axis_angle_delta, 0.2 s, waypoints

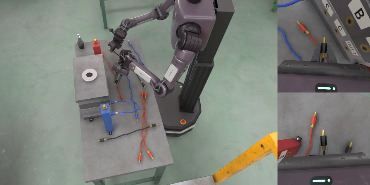R 540 -151 71, 38 -11 -92, -62 -77 -16, 16. L 475 139 73, 30 39 -87, 91 -39 14, 16. Base. Camera 301 1027 1348, 1 -53 -85, -100 -5 1

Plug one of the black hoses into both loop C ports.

right position: -0.4 5.6 0.4; rotation: 0.34 -0.13 0.93 13.1; gripper: 0.0
left position: 0.1 2.4 0.1; rotation: -0.04 -0.19 -0.98 11.5; gripper: 0.0
base: 0.0 0.0 0.0
